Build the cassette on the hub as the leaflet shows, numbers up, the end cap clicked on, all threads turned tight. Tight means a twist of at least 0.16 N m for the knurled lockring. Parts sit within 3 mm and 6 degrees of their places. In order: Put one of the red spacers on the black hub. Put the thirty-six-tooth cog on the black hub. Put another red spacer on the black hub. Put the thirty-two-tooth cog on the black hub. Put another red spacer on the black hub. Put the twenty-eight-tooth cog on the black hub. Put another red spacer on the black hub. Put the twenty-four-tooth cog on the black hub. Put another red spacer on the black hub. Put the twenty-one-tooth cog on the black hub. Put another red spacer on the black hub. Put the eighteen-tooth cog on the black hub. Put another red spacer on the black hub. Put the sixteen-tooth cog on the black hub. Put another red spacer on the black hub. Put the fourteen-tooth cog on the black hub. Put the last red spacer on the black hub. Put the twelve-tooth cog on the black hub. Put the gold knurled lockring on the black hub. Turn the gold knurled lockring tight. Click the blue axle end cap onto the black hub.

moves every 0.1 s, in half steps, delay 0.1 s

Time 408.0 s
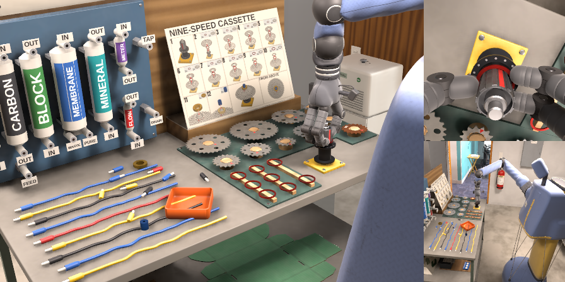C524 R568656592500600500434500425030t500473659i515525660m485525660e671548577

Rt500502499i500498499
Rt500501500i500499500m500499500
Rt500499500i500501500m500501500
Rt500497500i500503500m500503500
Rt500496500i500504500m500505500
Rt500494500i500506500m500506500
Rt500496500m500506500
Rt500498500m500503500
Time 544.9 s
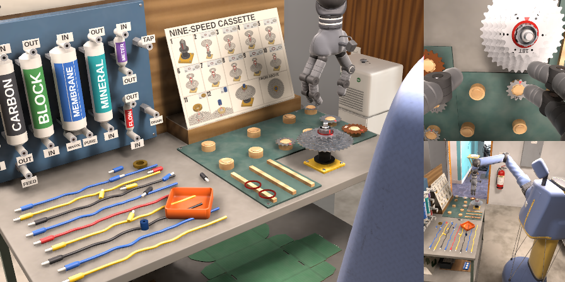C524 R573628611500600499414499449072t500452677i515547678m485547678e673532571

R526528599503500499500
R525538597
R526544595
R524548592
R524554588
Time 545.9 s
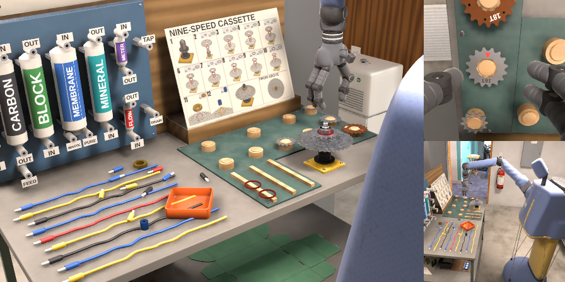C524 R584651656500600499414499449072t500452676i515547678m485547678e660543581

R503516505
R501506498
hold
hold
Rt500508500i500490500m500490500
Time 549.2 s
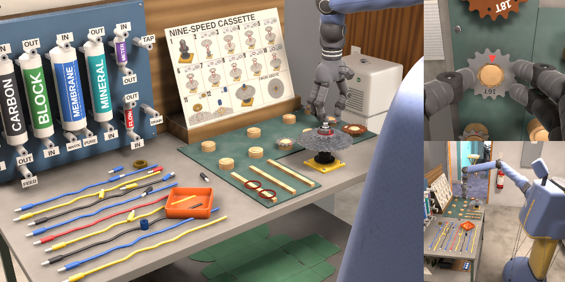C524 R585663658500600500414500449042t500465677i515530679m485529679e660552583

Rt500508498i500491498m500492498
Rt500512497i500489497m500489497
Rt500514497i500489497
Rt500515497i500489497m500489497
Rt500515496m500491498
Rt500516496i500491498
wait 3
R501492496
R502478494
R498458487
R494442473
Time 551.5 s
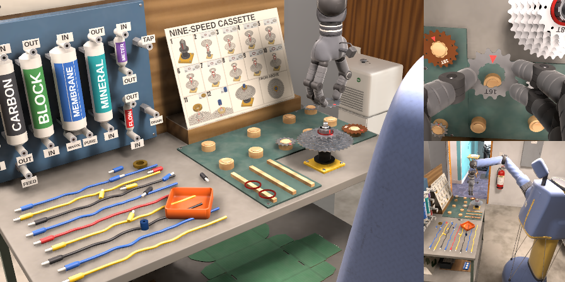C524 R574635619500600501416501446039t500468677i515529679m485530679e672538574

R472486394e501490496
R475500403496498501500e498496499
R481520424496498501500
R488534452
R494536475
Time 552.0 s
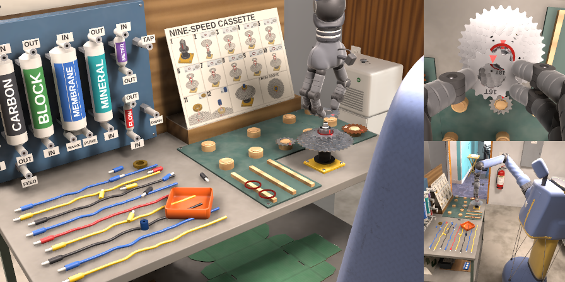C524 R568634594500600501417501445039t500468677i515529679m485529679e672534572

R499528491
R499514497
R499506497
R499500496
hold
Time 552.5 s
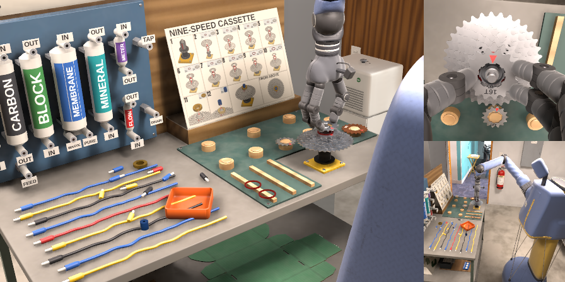C524 R567641592500600500417500445039t500468677i515529679m485530679e672537574

hold
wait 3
R499498497
R499502497
R499504497
R501504498
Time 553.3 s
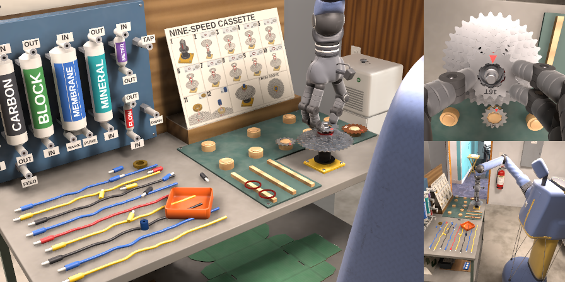C524 R567641592500600500417500445039t500468677i515529679m485530679e672537574

R501504498
R501504496
R499504496
R499504496
R501504498
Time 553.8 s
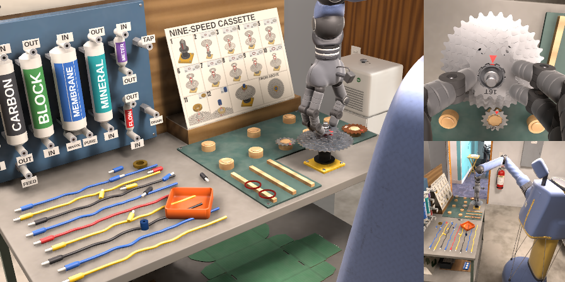C524 R567643592500600500417500445039t500468677i515529679m485530679e671538574

hold
hold
hold
Rt500499499i500507500m500507500
Rt500487501i500510501m500510501
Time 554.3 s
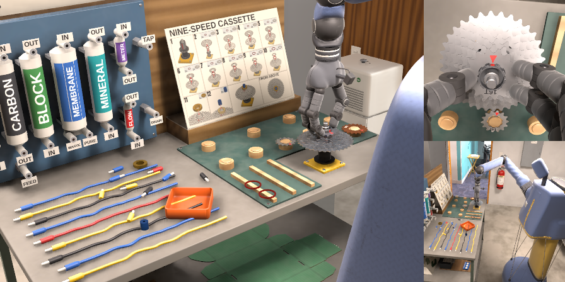C524 R567644592500600500417500445039t500468677i515529679m485530679e671539574

Rt500486501i500511501m500511501
Rt500484501i500511501m500511501
Rt500485500i500509500m500509500
Rt500488499i500507499m500507499
Rt500495499i500506499m500506499
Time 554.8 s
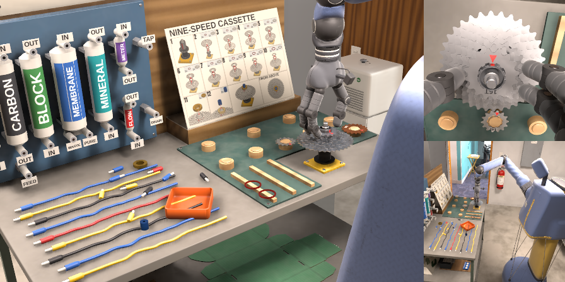C524 R567644592500600500417500445068t500452678i515543680m485543680e671539575

Rt500501499i500504498m500503498
Rt500504500m500502499
Ri500501499m500501499
Rt500502500
hold
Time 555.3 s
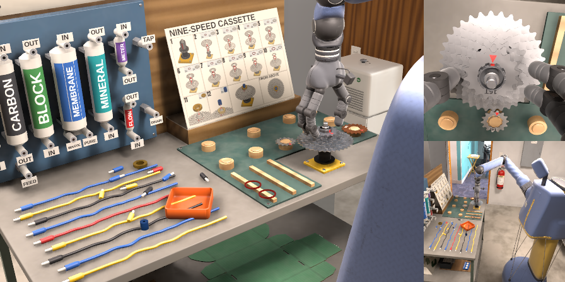C524 R567644592500600500417500445077t500449677i515548678m485548678e671539575

R499496496
R499488496
R499478497e499490496
R499466497
R501460496
R501470498
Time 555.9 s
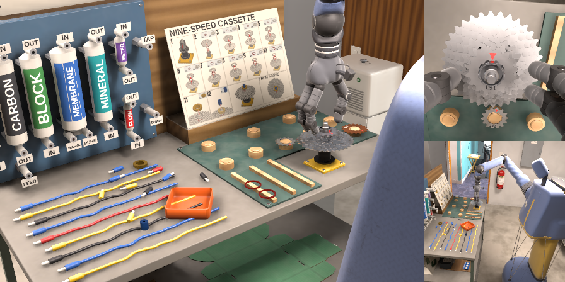C524 R567640592500600500417500445076t500450677i515548678m485548678e672536574

hold
R499496497
hold
R499496496t500504497i500496496m500496496
R495486490t500510490i500488485m500488485
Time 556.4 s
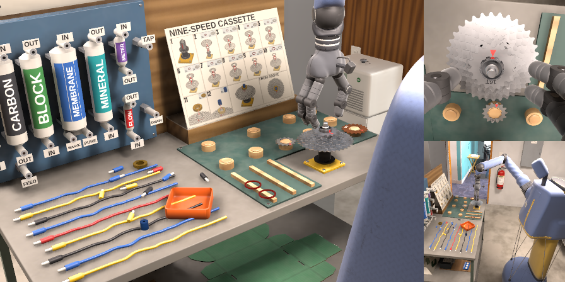C524 R567637592500600500417500445076t500450677i515548678m485548678e672536573

R485476482t500512485i500487483m500487483
R469480467t500512485i500489486m500489486
R455492451t500509493i500501501m500501501e460472506
R440504438t500505501i500498502m500498502e442468510
R431508429t500496504i500497499m500497499e432468513
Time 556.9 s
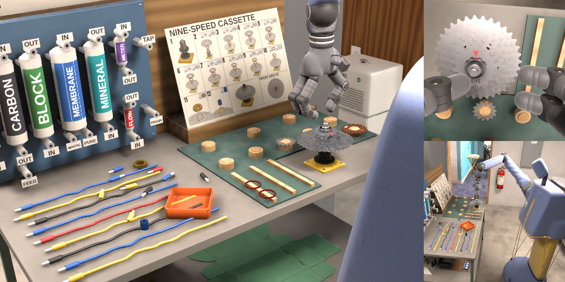C524 R561634586500600500417500445046t500465661i515534662m485534662e666531574

R430514424t500497497i500497495m500497495e430472513
R430518424t500500495i500499496m500499496
R430524424t500503496i500499499m500499499
R430530426t500501500i500497499m500497499e413490515
R433538429t500505500i500492498m500492498e413490514
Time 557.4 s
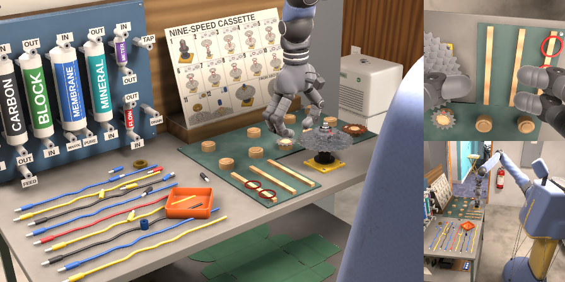C524 R542639567501600501417501445044t500466659i515532660m485532660e645521577

R436544433t500503499i500499499m500499499
R446554440t500501499i500502500m500502500e423526523
R457558452i500504501m500504501e437556532
R471556467e456560530
R483550480
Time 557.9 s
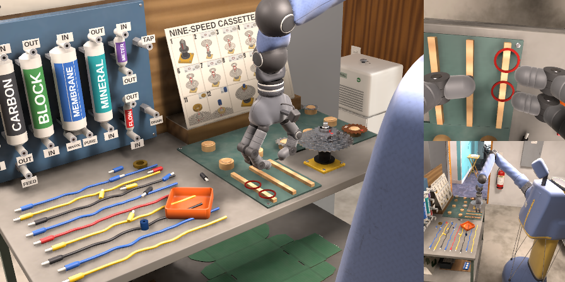C524 R527652551501600501417501445039t500468658i515530659m485530659e620523582

R493536489499500502500
R497524495
R499510497
hold
R501498498
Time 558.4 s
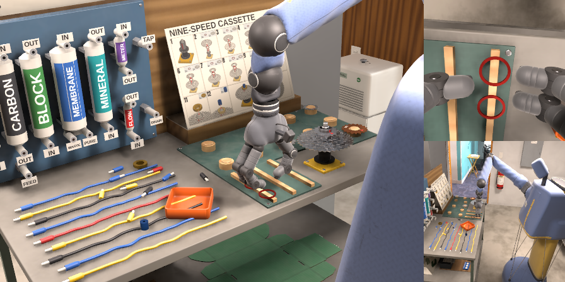C524 R524661549500600500417500445041t500468658i515531660m485531660e615530585

hold
hold
hold
R499508496
R499520496e500534513
R501530498e502554520
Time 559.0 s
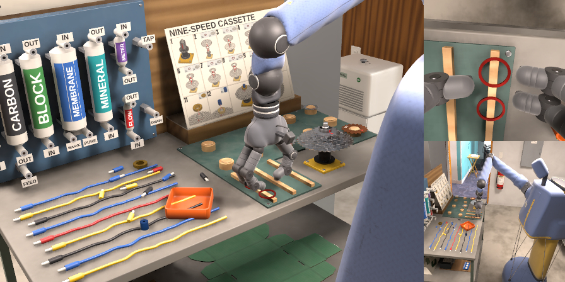C524 R524663549500600500417500445041t500468658i515531660m485531660e615530585

R503534499e503552518
R501528498
R499518496
R499506496
R499500496
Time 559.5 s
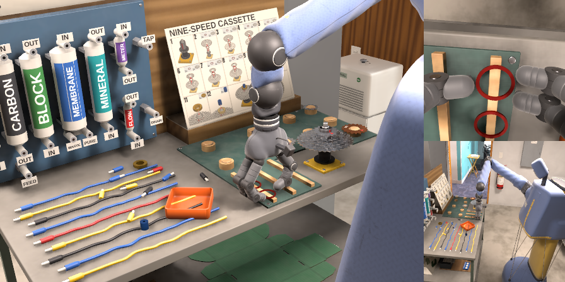C524 R524670549500600500417500445041t500468658i515531660m485531660e614539589

hold
hold
Rt500506500i500496500m500496500
Rt500507500i500489500m500489500
hold
Rt500500501i500495500m500499500
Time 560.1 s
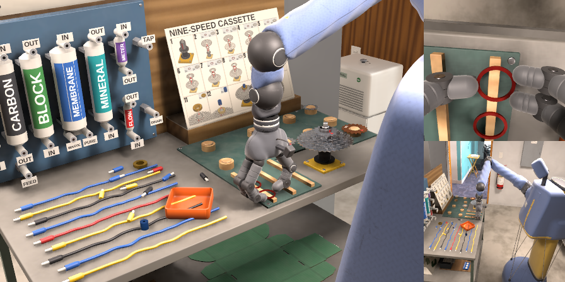C524 R524670549500600500417500445031t500472659i515525660m485526660e614540589

Rt500499499i500501499m500500499
Rt500502498i500501499m500500499
Rm500499499
Rt500503499i500498500m500497500
hold
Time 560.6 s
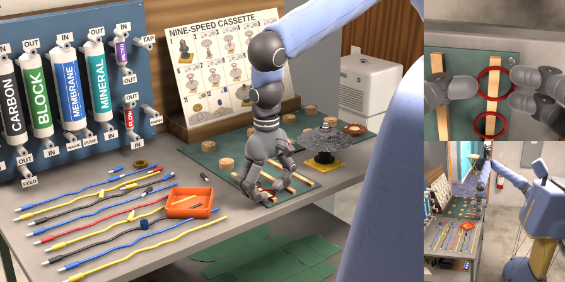C524 R524670549500600500417500445031t500472658i515524660m485526660e614540589

hold
R501488498
R503474499
R505458504
R511448510e535478490
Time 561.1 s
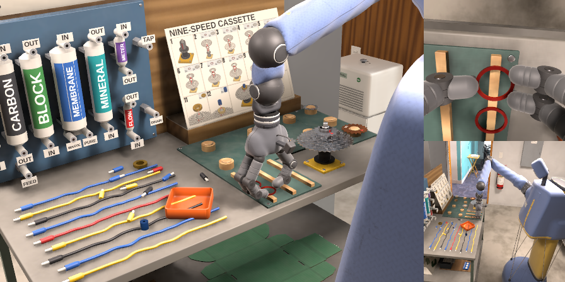C524 R525667549500600500417500445030t500472658i515524660m485525660e615539588

R525438521e554476488
R537432533e574482486
R549432548e591490486
R557438557e595498485
R563442563e598506484
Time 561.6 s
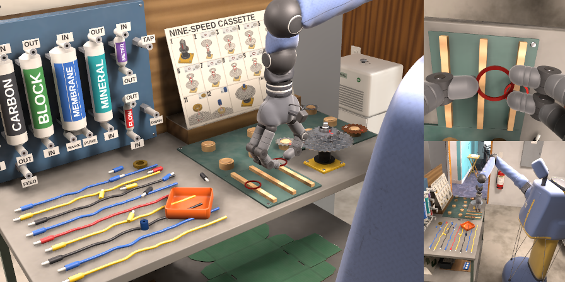C524 R534651558499600500417499445030t500472658i515524660m485525660e631533585

R567448566e594512483
R569456567e588518483
R568458569e584522481
R572466570e580530482
R572476570e574524480
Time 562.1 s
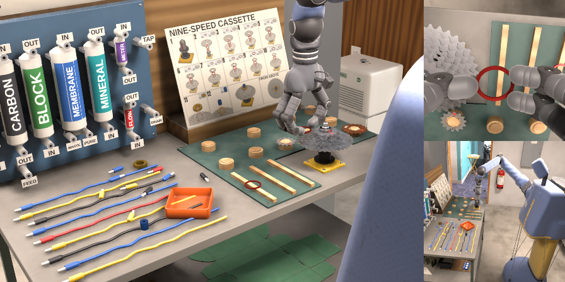C524 R552639576499600499417499445030t500472658i515524660m485525660e657536580

R570490567e564514479
R562504561e551510481
R543522542e533514490
R524536523
R508536507
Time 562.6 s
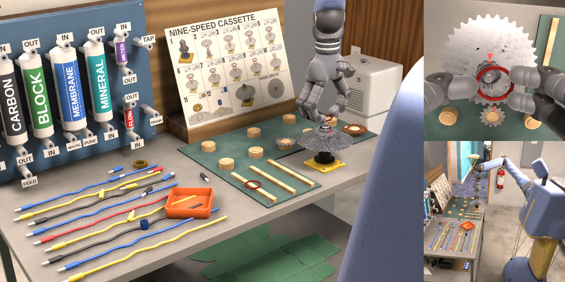C524 R567640591499600499417499445030t500472658i515524660m485525660e672541575

R503526499
R501512498
hold
hold
hold
hold
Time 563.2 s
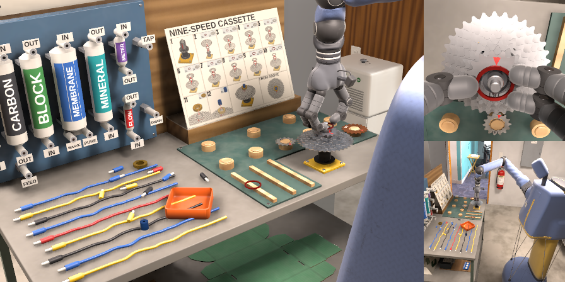C524 R568646592500600500417500445030t500472658i515524660m485525660e673544576

R499498496
R500500494
R499502496
R501502498t500503500i500497499m500497499
R501502498
R501504498
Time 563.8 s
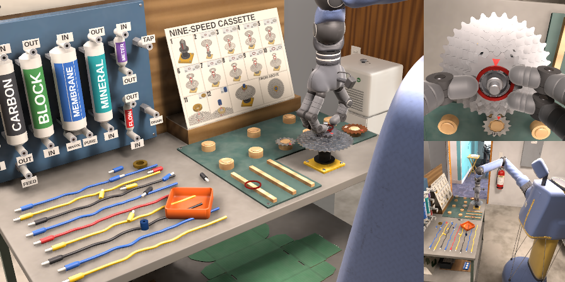C524 R568647592500600500417500445030t500472659i515524660m485525660e672544576

R499504496
R499502496
R501502498
R501502498
hold
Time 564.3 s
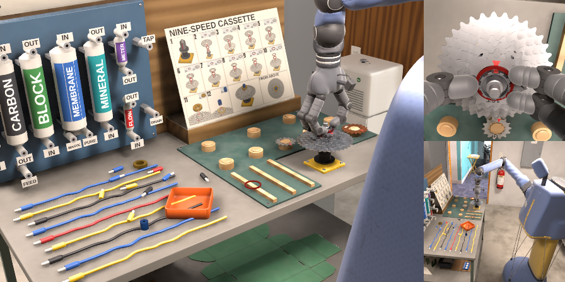C524 R568648592500600500417500445029t500472659i515523660m485524660e672545576

hold
Ri500498499
Rt500501500i500499500m500499500
Rt500499500i500501500m500501500
Rt500497500i500502500m500502500
Rt500496500i500504500m500504500
Rt500495501i500505500m500505500
Rt500494500i500507500m500507500
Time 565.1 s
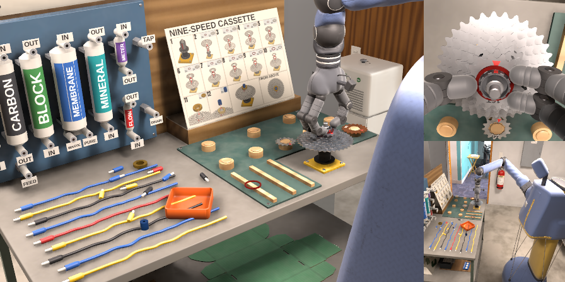C524 R568648592500600500417500445033t500470659i515525660m485526660e672545576

Rm500507500
Rm500506500
Rt500496501i500501500m500502500
Rt500500501i500499500m500497500
Rt500503500i500497499m500495499
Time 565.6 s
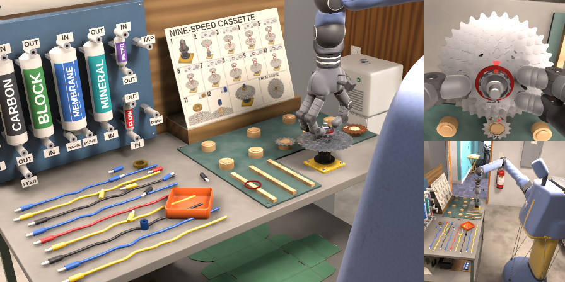C524 R568648592500600500417500445045t500464659i515531660m485533660e672545576

Rt500505500i500496499m500494499
hold
Rt500501500i500503501m500502501
hold
hold
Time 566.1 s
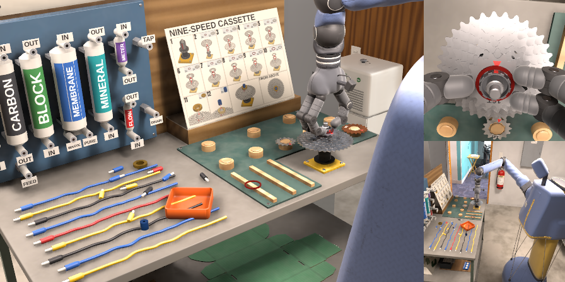C524 R568648592500600500417500445037t500468659i515528659m485528659e672545576

R499480497t500494502i500507504m500508504
R496466501t500489510i500517517m500518517
R485458514t500485517i500516518m500516518e488478498
R471460530t500490515i500510513m500510513e472468503
R455476548t500496508i500501504m500501504e450466511
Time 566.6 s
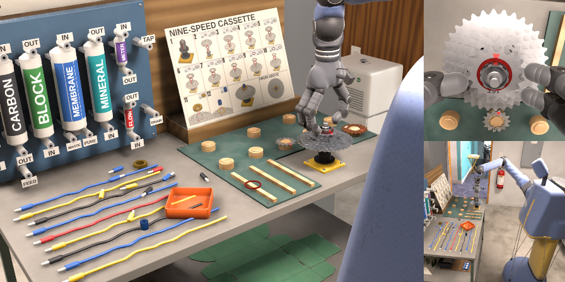C524 R567643593500600500416500445066t500458668i515546674m485546674e671542576

R446496562t500498503e435474519
R441516569t500500499e429484523
R442526567t500499499e429492523
R449534559e436500521
R456536551e443506519
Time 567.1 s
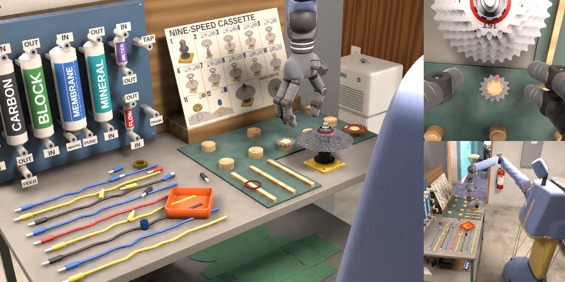C524 R553644610501600499417500445072t500452676i515547678m485547678e654535580

R467534537
R475534525
R487528513
R495520503
R500508500
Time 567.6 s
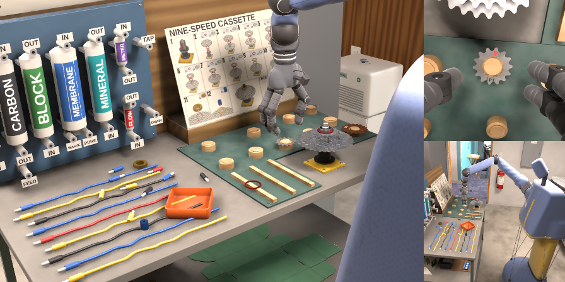C524 R545653620501600499417500445073t500452676i515547678m485547678e642536584

R501500498
hold
hold
Rt500512500i500487500m500487500
hold
Ri500487500m500487500
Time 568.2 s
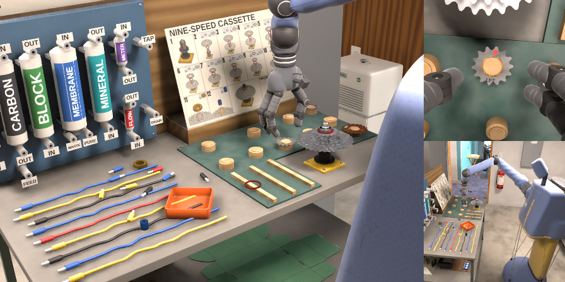C524 R544655620500600500417500445069t500453677i515545678m485545678e642537584

Ri500490500m500490500
Rm500493500
hold
hold
hold
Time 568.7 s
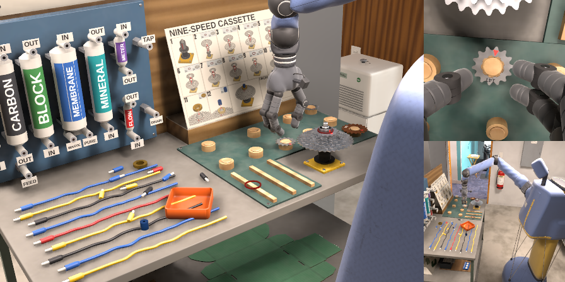C524 R544655620500600500417500445043t500464676i515529678m485529678e642537584

hold
R499508496
R499520496e501526509
R499530496e502542513
R499532496
R499528496
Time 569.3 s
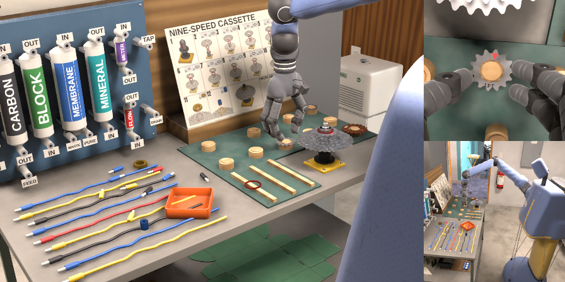C524 R544660620500600500416500445043t500464676i515529678m485529678e643541586

R499516496
hold
R501498498
hold
Rt500501501m500499500
Rt500508501i500493500m500493500
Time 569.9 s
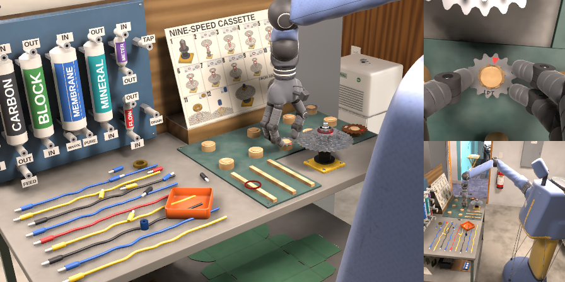C524 R544663619500600500417500445042t500464676i515529678m485529678e642544587

Rt500507502m500494501
Rt500506501i500493500
Rt500501501i500492500m500499501
Rt500499500i500491498
R501504498i500490497m500502500
Rt500498501i500489497m500503501
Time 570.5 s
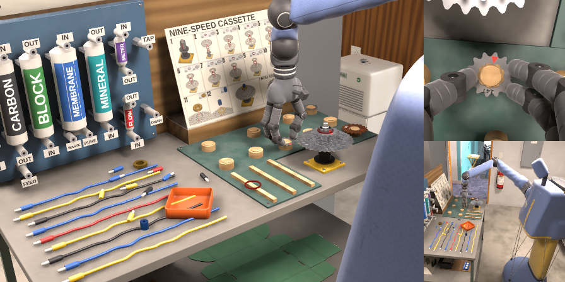C524 R544663619500600500417500445034t500468678i515524680m485525679e642544587

hold
Ri500496498m500501501
Ri500495497
hold
Ri500493497
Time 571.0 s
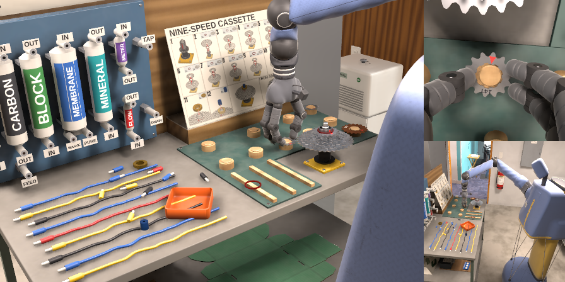C524 R544663619500600500417501445036t500467679i515522678m485528680e642544587

Ri500491498m500499500
Rt500508497m500492498
Rt500509497i500492499m500488497
Rt500510497
Rt500512496m500489497
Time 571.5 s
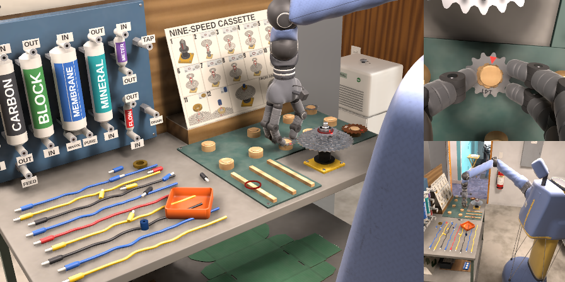C524 R544663620500600500417501445032t500468678i515522679m485524679e642544587

Rt500514495i500494498m500489496
Rt500516495m500491497
Rt500517495
hold
hold
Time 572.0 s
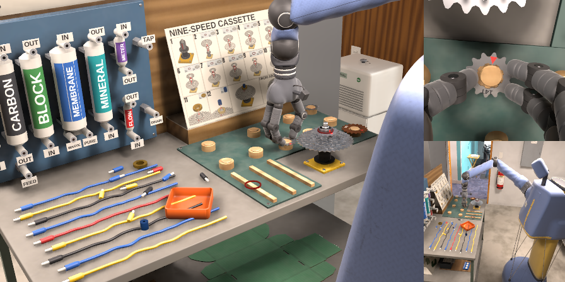C524 R544663620500600500417500445031t500470677i515523679m485524679e642544587

hold
R501490496
R501478496
R502460494500498500500
R506444489
R513432479500496500500e521478488
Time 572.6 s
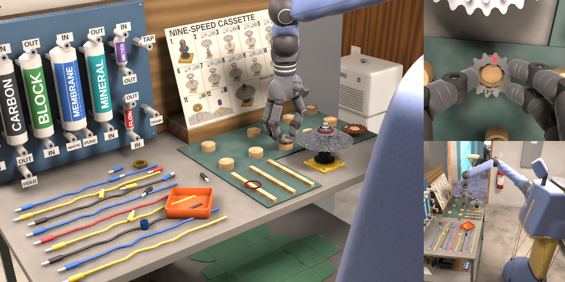C524 R545659619500600500417500445031t500471677i515524679m485525679e644543586

R521424469500494500500e530476485
R534422454500492500500e544482481
R545426441501492498500e556490478
R552436431501492498500e564498477
R555450428499492497500e564500477
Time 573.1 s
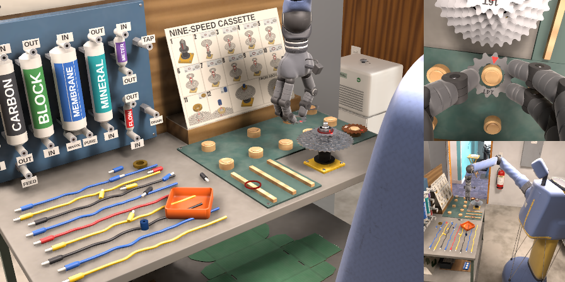C524 R552641610499600501420500440031t500471677i515524679m485525679e655538581

R556468426499494497500e561496474
R552484431498494499500e555496474
R541504446e542506482
R527522463497498497500
R513530481497498497500
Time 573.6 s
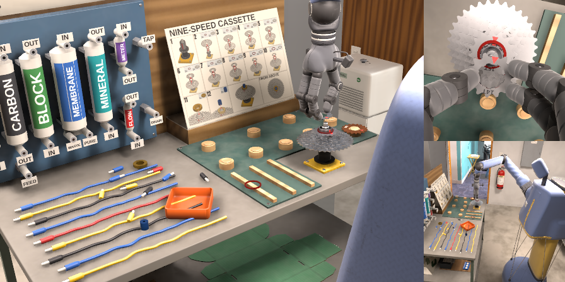C524 R565634593499600501424500436031t500471677i515524679m485525679e671537574

R504524493
R501514498
R499506496
R499500496
hold
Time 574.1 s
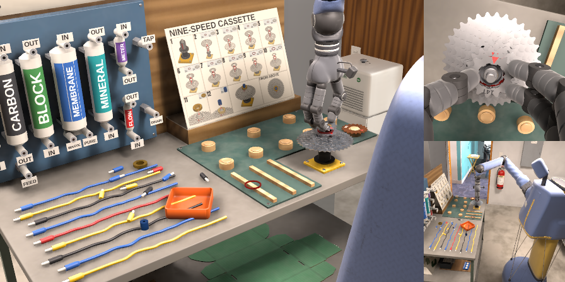C524 R567641591500600500424500435031t500471677i515524679m485525679e672540575

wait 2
R501498498
hold
R501502496
R501504496
R501504498
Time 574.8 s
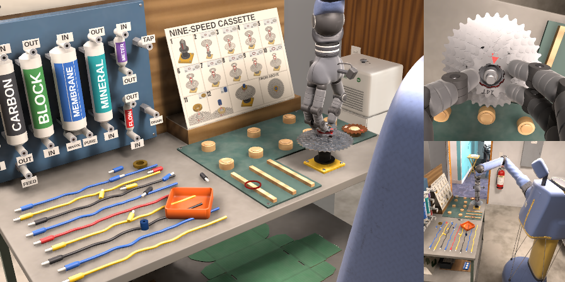C524 R567641591500600500424500435031t500471677i515524679m485525679e672540575

R499502497
hold
R499500496
hold
hold
